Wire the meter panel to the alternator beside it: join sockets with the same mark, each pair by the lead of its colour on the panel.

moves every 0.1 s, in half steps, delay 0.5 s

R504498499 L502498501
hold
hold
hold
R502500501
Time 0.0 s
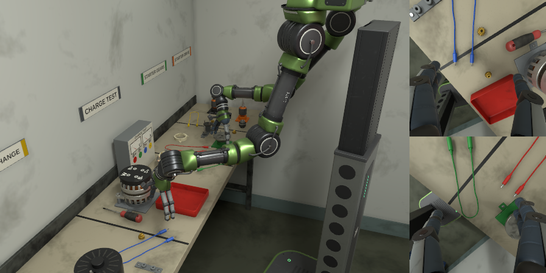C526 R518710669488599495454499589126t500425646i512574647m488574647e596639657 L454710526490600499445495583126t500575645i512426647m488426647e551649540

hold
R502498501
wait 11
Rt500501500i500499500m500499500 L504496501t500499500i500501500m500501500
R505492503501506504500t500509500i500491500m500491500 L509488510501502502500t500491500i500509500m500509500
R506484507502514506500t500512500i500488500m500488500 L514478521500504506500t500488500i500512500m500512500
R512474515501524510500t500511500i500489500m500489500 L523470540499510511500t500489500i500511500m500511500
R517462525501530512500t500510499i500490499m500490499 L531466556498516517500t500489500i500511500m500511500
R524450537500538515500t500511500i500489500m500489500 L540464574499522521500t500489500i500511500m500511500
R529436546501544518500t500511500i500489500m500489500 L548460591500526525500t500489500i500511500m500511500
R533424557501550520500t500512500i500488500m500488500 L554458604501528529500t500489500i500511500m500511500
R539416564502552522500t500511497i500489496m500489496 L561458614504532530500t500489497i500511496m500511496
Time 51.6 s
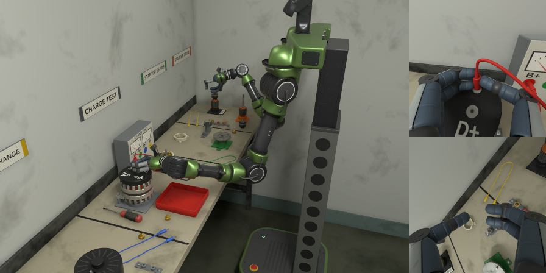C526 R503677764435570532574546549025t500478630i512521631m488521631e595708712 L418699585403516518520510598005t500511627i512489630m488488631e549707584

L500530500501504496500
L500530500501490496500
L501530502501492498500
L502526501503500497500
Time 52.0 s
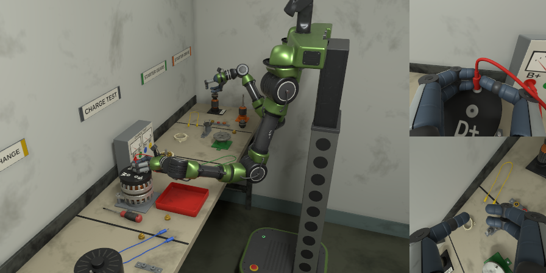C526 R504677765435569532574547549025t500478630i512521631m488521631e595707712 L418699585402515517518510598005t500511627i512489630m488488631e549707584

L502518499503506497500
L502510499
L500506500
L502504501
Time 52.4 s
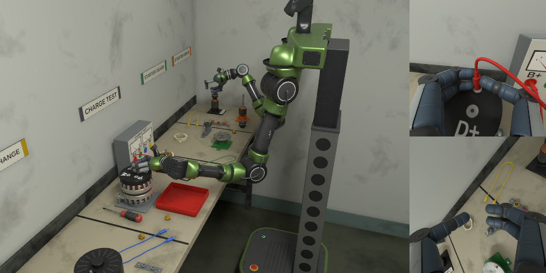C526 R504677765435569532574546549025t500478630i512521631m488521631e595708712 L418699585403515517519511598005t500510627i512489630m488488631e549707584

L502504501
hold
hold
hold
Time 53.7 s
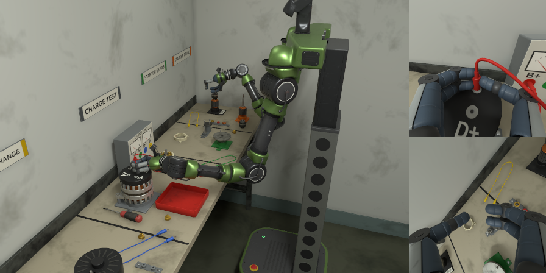C526 R503677765436570532574546549025t500478630i512521631m488521631e595708712 L418699585403516518520509598005t500510627i512489630m488488631e549707584

L506516500500506500500
L506524500500508500500
L506528498499498498500
L504530501501488498500
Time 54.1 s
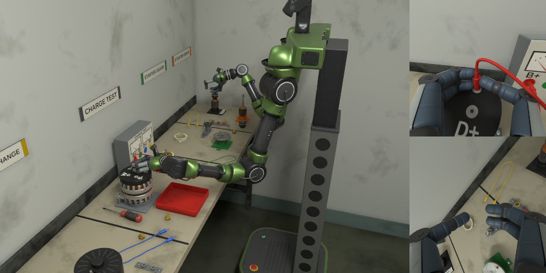C526 R503677764436570532574546549025t500478630i512521631m488521631e595708712 L418699585403516518520509598005t500510627i512489630m488488631e549707584

L504530501501496498500
L504530501501508498500
L504530499503504495500
L506530498503490495500
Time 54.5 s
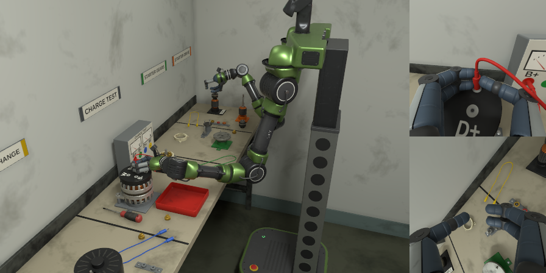C526 R503677765435570532574546549025t500478630i512521631m488521631e595708712 L419699585403515521522510597005t500510627i512489630m488488631e548707584

L506530500503490497500
L506528500501500498500
L504520501501506498500
L506512498
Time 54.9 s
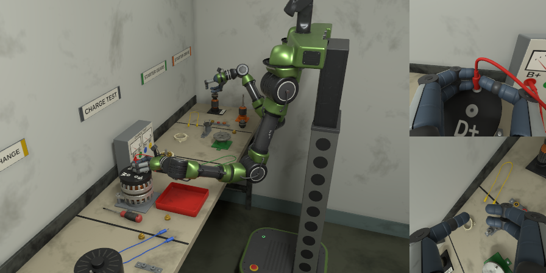C526 R504677765435569532574547549025t500478630i512521631m488521631e595708712 L419699585403514519520511597005t500510626i512488631m488488631e549707584

L506508498
L506504498
hold
hold
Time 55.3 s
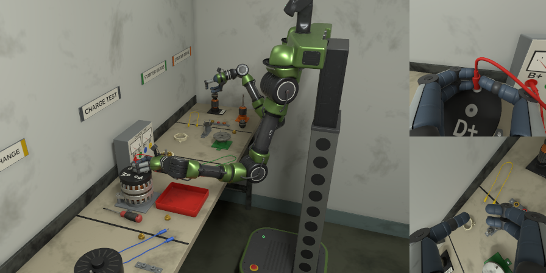C526 R504677765435570532574546549025t500478630i512521631m488521631e595708712 L419699585402515516518511598005t500510626i512488631m488488631e550707585

hold
hold
hold
L504504501498500492500
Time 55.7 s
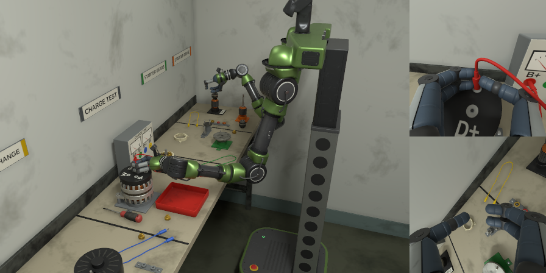C526 R503677765436570532574546549025t500478630i512521631m488521631e595708712 L418699585403516518520510597005t500510626i512489631m488488631e549707584

L501502502496502486500
L499502502495502483500
L499500502495500483500
L501502502496500486500
hold
L502502501499500498500
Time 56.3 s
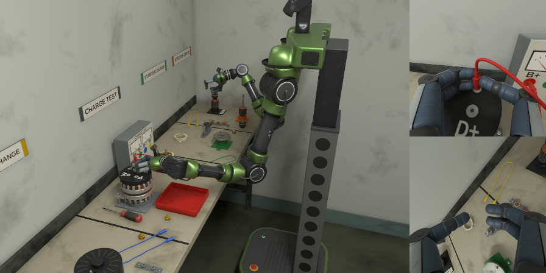C526 R503677765436570532574546549025t500478630i512521631m488521631e595708712 L418699585403517518520510597005t500510626i512489631m488488631e549707584

hold
hold
L502504501499500496500
L502508501498500494500t500489493i500512493m500513492
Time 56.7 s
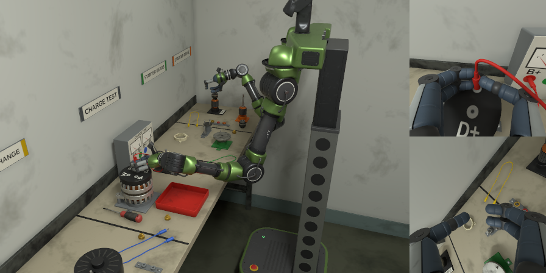C526 R503677764436570532574546549025t500478630i512521631m488521631e595708712 L418699586405527518521511597005t500510626i512489630m488488631e546706584

L502512501500500494500
L502516501t500490494i500511494m500513493
L502522501501500496500m500512493
L502524501
L502526501500500494500
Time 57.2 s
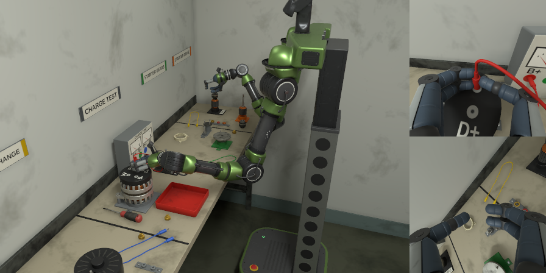C526 R503677764436570532574546549025t500478630i512521631m488521631e595708712 L418699586406528518521512597005t500510626i512489630m488488631e546706583

L502526501
hold
L504516501
L504510501
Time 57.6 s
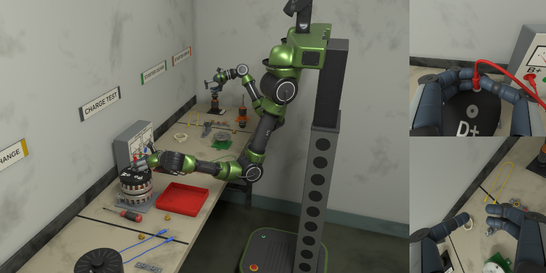C526 R503677765435570532574546549025t500478630i512521631m488521631e595708712 L418700586406530517522511597005t500510626i512489630m488488631e545706583

L504502501
L504498501
L504496501500500500500
hold
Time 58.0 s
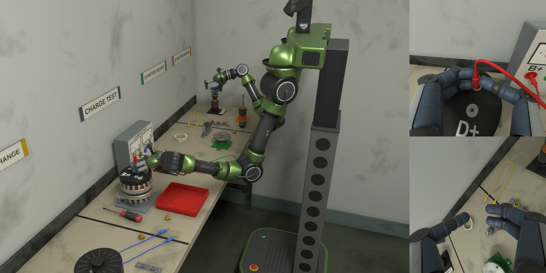C526 R503677765435570532574546549025t500478630i512521631m488521631e595708712 L418701586407532517522512597005t500510626i512488630m488488631e545706583

hold
Lt500491495i500511495
hold
hold
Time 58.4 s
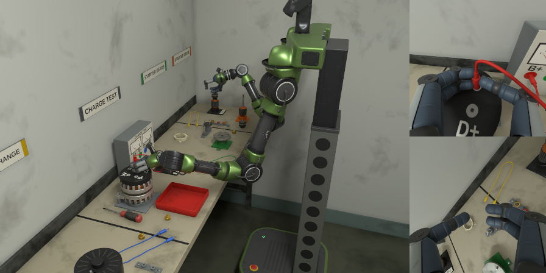C526 R503677764436570532574546549025t500478630i512521631m488521631e595708712 L418701586407533517522511597005t500510626i512489630m488488631e545706583

Lt500492495i500509495m500510494
Lt500499499i500502498m500503497
Lt500508502i500494500m500495499
Lt500511502i500491500m500492499
Lt500511502i500491500m500492499
Lt500506501m500495500
Lt500502501i500498500
hold
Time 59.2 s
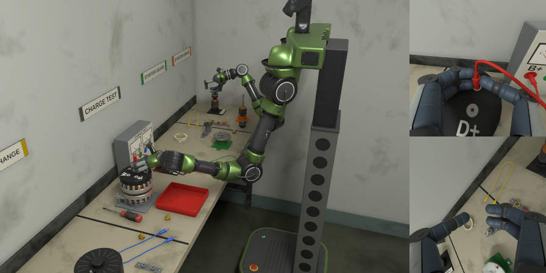C526 R503677764436570532574546549025t500478630i512521631m488521631e595708712 L418701586407533517522511597007t500511627i512488630m488487631e545706583

R497504503498500499500 L506490498
R489512507494502493500 L516478498
R476526512491504488500 L528462495
R467538517489508482500 L539446492
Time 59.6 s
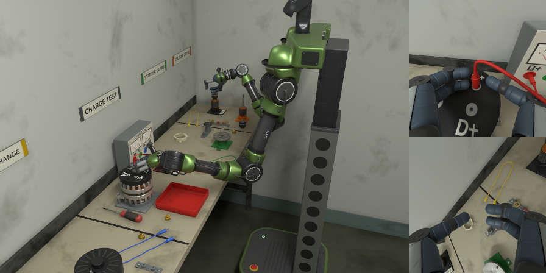C526 R503677765436570532574546549025t500478630i512521631m488521631e595708712 L418701586407533517522511597025t500522629i512479631m488480630e545706583

R456550522484510477500 L542446493493504504500
R447562526481512474500 L536456497479512514500
R440574530477516469500 L527472501464522522500
R433586530474520465500 L520482507451530527500
R431592528472522462500 L515486511443534529500
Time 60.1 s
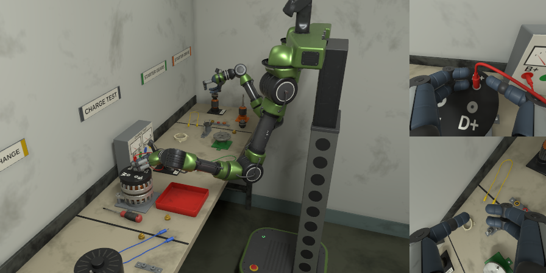C526 R501679765438573530576545547025t500478630i512521631m488521631e593707714 L420697585407533517522511597026t500522630i512479631m488479630e546706583

R432594526472522462500 L516488512438536531500
R440590522474522465500 L516488514437536527500
R447586520477522469500 L517488518434536525500
R455576516480520472500 L517486518433534521500
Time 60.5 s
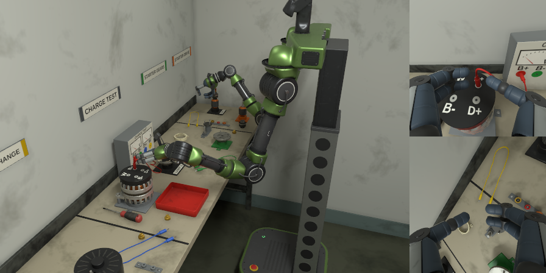C526 R492691770453585525586537536025t500478630i512521631m488521631e584704719 L427689585406528520527524593026t500522630i512479631m488479630e548707583

R462568514481516476500 L517488518431532522500
R472558511485514481500 L517488516431530520500
R483552506490510486500 L517488518431528520500
R493544504494506491500 L517486518430526518500
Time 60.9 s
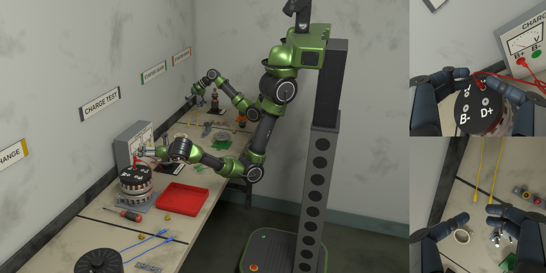C526 R480708775478597513596519518025t500478630i512521631m488521631e571697725 L429687587407521531537561570026t500522630i512479631m488479630e546706582

R500538500 L515488519428526519500
R502526499499502498500 L515488519428524519500
L515490519429522521500
R502504499 L516490521429520522500
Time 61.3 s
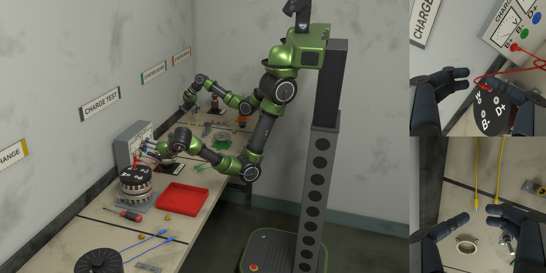C526 R472722777495600503600504506025t500478630i512521631m488521631e562689730 L432685591412524541537588529026t500522630i512479631m488479630e543705583

L515490519429520522500
L515490519427520523500
L517490518428520525500
L515490519428522525500
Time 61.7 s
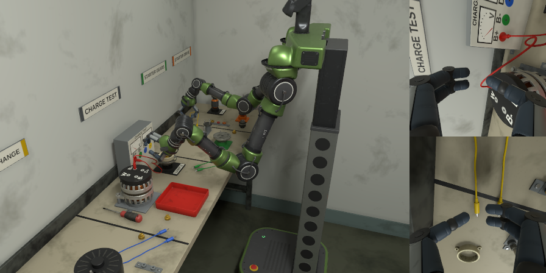C526 R471729778500600500600500503025t500478630i512521631m488521631e560687730 L435683594416532543527595482026t500522630i512479631m488479630e541705586

L515492519430524524500
L515492519430526524500
L515492519429526522500
L515492517429528521500
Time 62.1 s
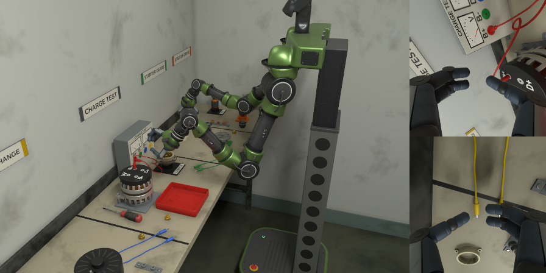C526 R471730778500600500600500503025t500478630i512521631m488521631e560687730 L437682597416538539512582444026t500522630i512479631m488479630e544706590

L513492517432528516500
L512492515435526511500
L512494513440524507500
L510494514447520503500
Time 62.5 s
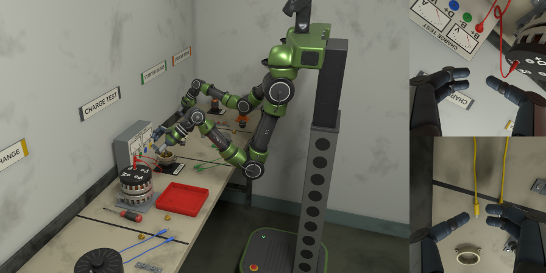C526 R471730778500600500600500503025t500478630i512521631m488521631e560687730 L439681601415542532488544411026t500522630i512479631m488479630e552708594

L509494512456516499500
L512492515468512498500
L520488522
L520488522
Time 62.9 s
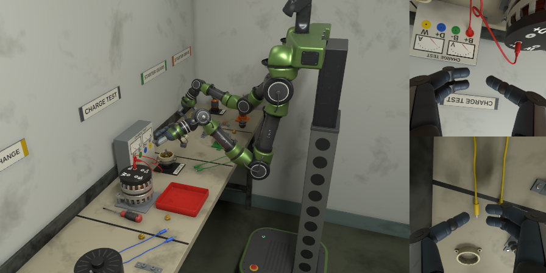C526 R471730778500600500600500503025t500478630i512521631m488521631e560687730 L442679604416547528469501405026t500522630i512479631m488479630e559709594

L514492513
L507498504500500500500
hold
hold
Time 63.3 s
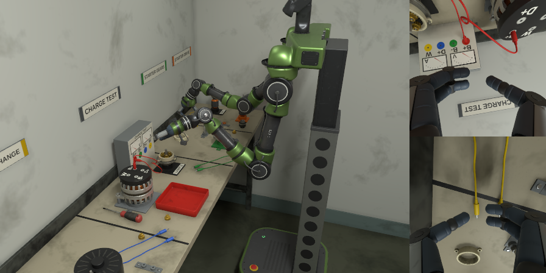C526 R471730778500600500600500503025t500478630i512521631m488521631e560687730 L443679607419554522459474413026t500522630i512479631m488479630e560710595

L502498499
hold
hold
hold
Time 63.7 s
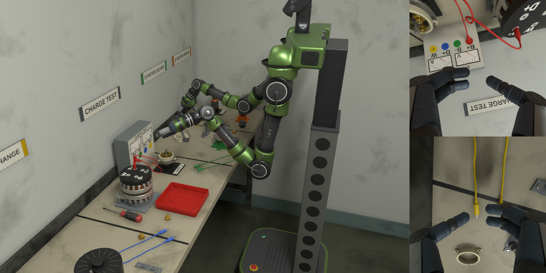C526 R471730778500600500600500503025t500478630i512521631m488521631e560687730 L446677610419554522458472414026t500522630i512479631m488479630e560710595

R499510498
R499522496
R497536497
R499540496
R499538496
R501532498
R501524498
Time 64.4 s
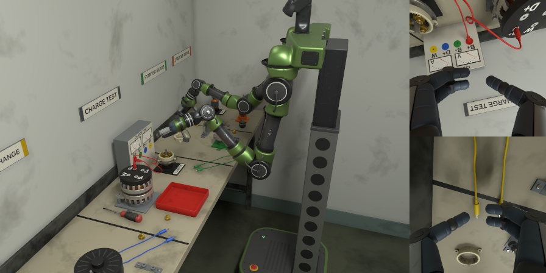C526 R471730778500600500600500503025t500478630i512521631m488521631e560687730 L446677610419555522458471414026t500522630i512479631m488479630e560710595

R502518499
R502512499501500502500
R502510499
hold
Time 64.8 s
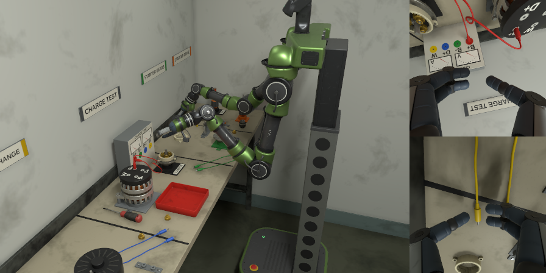C526 R471737777500600500600500503025t500478630i512521631m488521631e560688730 L446677610419555522458471414026t500522630i512479631m488479630e560710595

hold
hold
Rt500504500i500496500m500496500
Ri500495500m500495500
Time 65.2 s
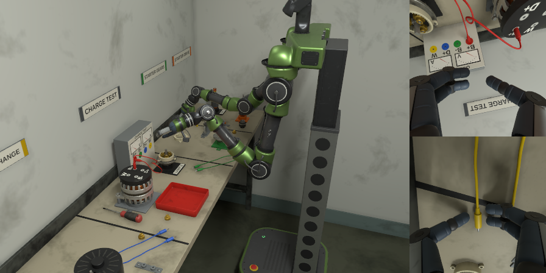C526 R471741777500600500600500503025t500478630i512521631m488521631e560688730 L446677610419555522458471414026t500522630i512479631m488479630e560710595

Rt500504501i500495500m500495500
Rt500504501i500495500m500495500
Rt500504501i500495500m500495500
Rt500505500i500495500m500495500
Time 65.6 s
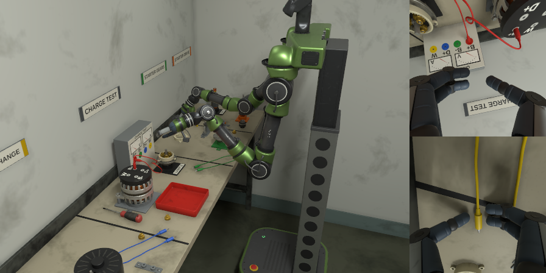C526 R470742777499600500600501503025t500479629i512521631m488521631e560688729 L446677610419555522458472414026t500522630i512479631m488479630e560710595

Rt500505500i500495500m500495500
Rt500499500i500495500m500499500
Rt500501499i500499499m500498499
Rt500506497i500495497m500494497
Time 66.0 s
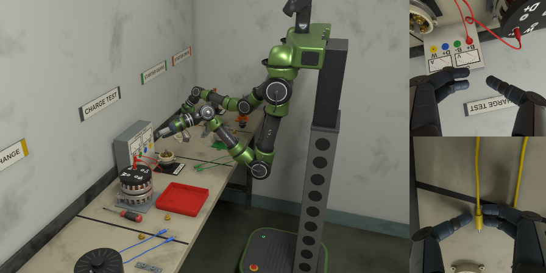C526 R470742777499600500600501503014t500484629i512514631m488514631e560688729 L446677610419555522458472414026t500522630i512479631m488479630e560710595

Rt500511494i500493495m500492495
Rt500511494i500492495m500491495
Ri500492496
R504494499
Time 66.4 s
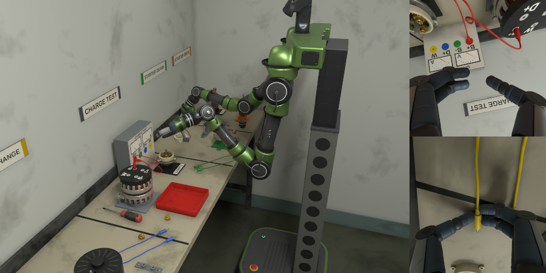C526 R470742777499600500600501503008t500486629i512510631m488512631e560688729 L446677610419555522458472414026t500522630i512479631m488479630e560710595

R504486499
R502472499
R502462499
R501450498
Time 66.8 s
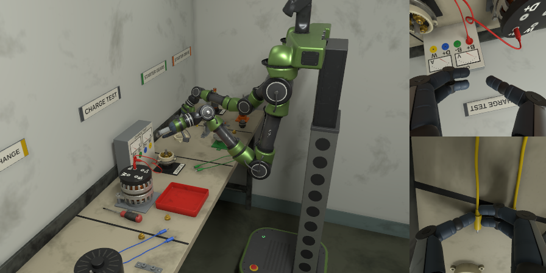C526 R470742777499600500600501503005t500488628i512510630m488511630e560688729 L446677610419555522458471414026t500522630i512479631m488479630e560710595

R501446498
R501458498
hold
R502494499
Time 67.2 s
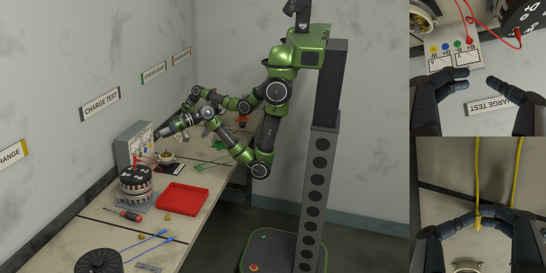C526 R471739777500600500600500503005t500488628i512510630m488511630e561688729 L446677610419555522458471414026t500522630i512479631m488479630e560710595

hold
hold
hold
hold
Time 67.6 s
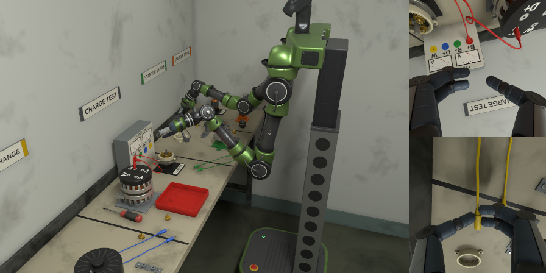C526 R471731777499600500600501503005t500488628i512510630m488511630e560688730 L446677610419555522458471414026t500522630i512479631m488479630e560710595

R501482498501498502500
R501464498501496504500
R504442499504494507500
R504426501507492511500
R506408500510488514500
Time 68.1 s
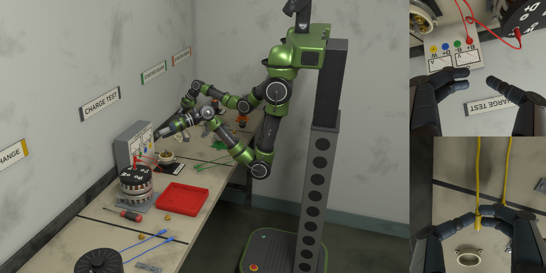C526 R471731777500600500600500503005t500488628i512510630m488511630e560688730 L446677610419555522458471414026t500522630i512479631m488479630e560710595

R508392500513484517500
R510378499516480523500
R513370501519476526500
R515368500524472529500
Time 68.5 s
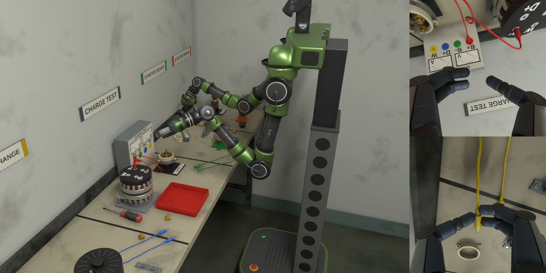C526 R471724777497600501600503505005t500488628i512510630m488511630e560688730 L446677610419555522458471414026t500522630i512479631m488479630e560710595

R515368502528468530500
R515368502532466529500
R515368502534466526500
R515368500539470523500
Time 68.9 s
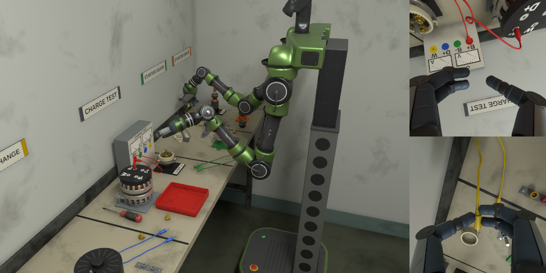C526 R472704778484598509598515517005t500488628i512510630m488511630e562689730 L446677610419555522458471414026t500522630i512479631m488479630e560710595

R514370498542474520500
R512368497546478517500
R514368496545484515500
R513366495547490515500
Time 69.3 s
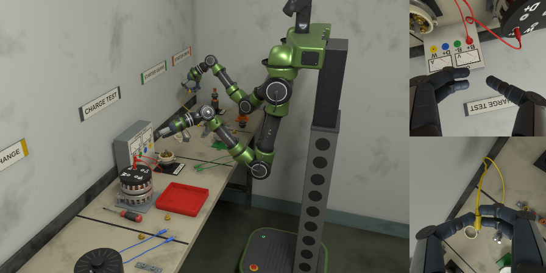C526 R473680779463590521588527539005t500488628i512510630m488511630e563689732 L446677610419555522458471414026t500522630i512479631m488479630e560710595

R513368495547494513500
R511376495544498511500
R509384496540502512500
R509398496536504511500
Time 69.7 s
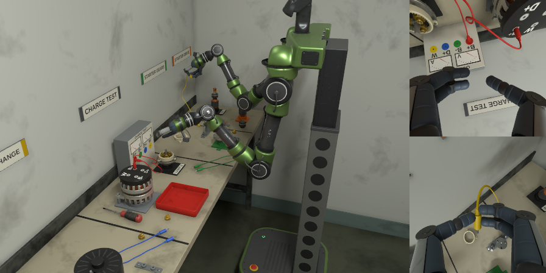C526 R475656779448577537577523560005t500488628i512510630m488511630e561685735 L446677610419555522458471414026t500522630i512479631m488479630e560710595

R509410496532504510500
R509426496525504510500
R507438496521504509500
R506454498518504508500
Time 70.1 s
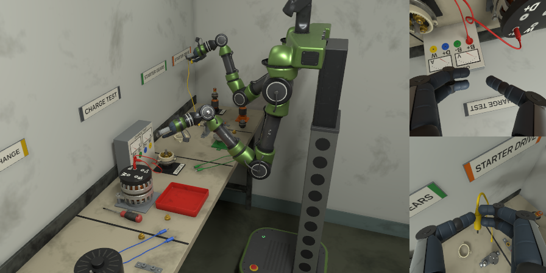C526 R477635779441561553573512567005t500488628i512510630m488511630e555679738 L446677610419555522458471414026t500522630i512479631m488479630e560710595

R506466498514504505500
R503480497509502504500
hold
hold
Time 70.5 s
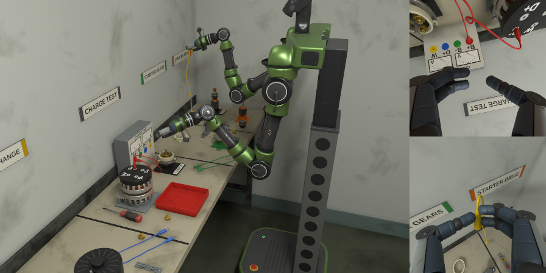C526 R478617779439544566574503567005t500488628i512510630m488511630e550674738 L446677610419555522458471414026t500522630i512479631m488479630e560710595

hold
hold
hold
hold
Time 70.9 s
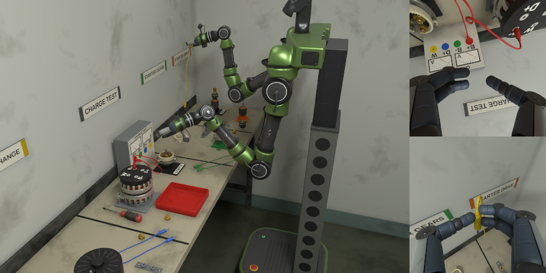C526 R479611779439536570575500566005t500488628i512510630m488511630e548672737 L446677610419555522458471414026t500522630i512479631m488479630e560710595

hold
hold
hold
hold
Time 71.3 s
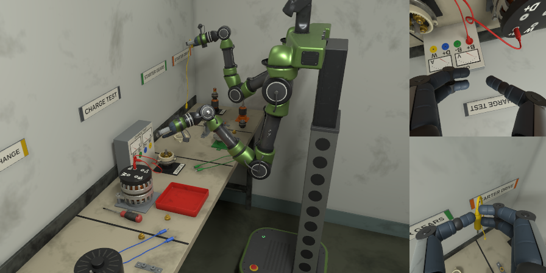C526 R478611779439536570575500566005t500488628i512510630m488511630e548673737 L446677610419555522458471414026t500522630i512479631m488479630e560710595

hold
hold
hold
hold
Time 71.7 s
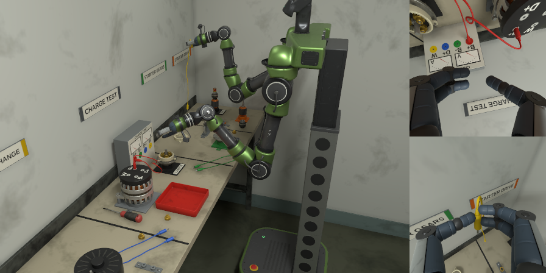C526 R478611779439536570575500566005t500488628i512510630m488511630e548673737 L446677610419555522458471414026t500522630i512479631m488479630e560710595

hold
hold
hold
hold
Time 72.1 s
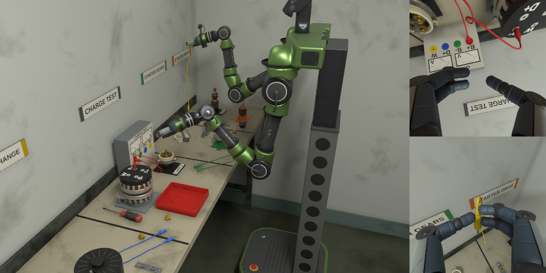C526 R478611779439536570575500566005t500488628i512510630m488511630e548673737 L446677610419555522458471414026t500522630i512479631m488479630e560710595

hold
hold
hold
hold
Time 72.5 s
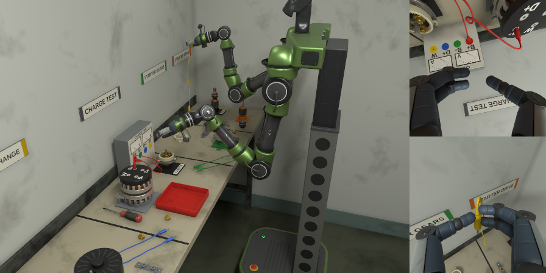C526 R478611779439536570575500566005t500488628i512510630m488511630e548673737 L446677610419555522458471414026t500522630i512479631m488479630e560710595

hold
hold
hold
R504494484
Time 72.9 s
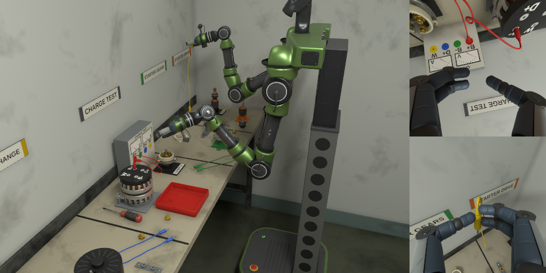C526 R478611779439536570575500566005t500488628i512510630m488511630e548673737 L446677610419555522458471414026t500522630i512479631m488479630e560710595

R504490466
R505488441
R506492420
R508498397502498499500
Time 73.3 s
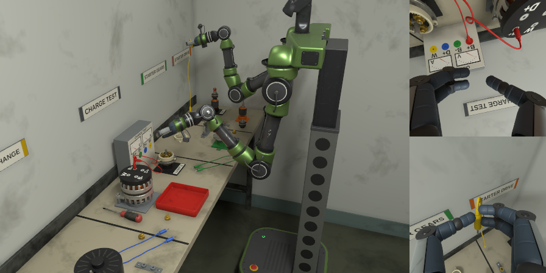C526 R478611779439536570575500566005t500488628i512510630m488511630e548673737 L446677610419555522458471414026t500522630i512479631m488479630e560710595

R508502378506496498500
R507506366514490496500
R507508358521482494500
R504510356530476494500
